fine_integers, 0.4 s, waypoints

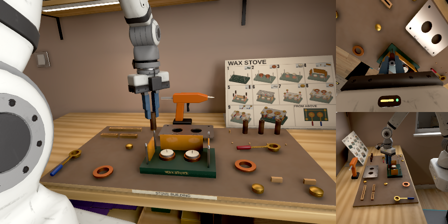R 509 38 147, 0 0 -100, 80 -60 0, 16. Base. Camera -13 -204 329, 90 33 -30, 32 -94 -6
50895,3838,14671,-28071,-14039,-23,1581,0,0,0

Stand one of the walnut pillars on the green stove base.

50941,3840,12745,-28071,-14035,-17,13,-6,0,1
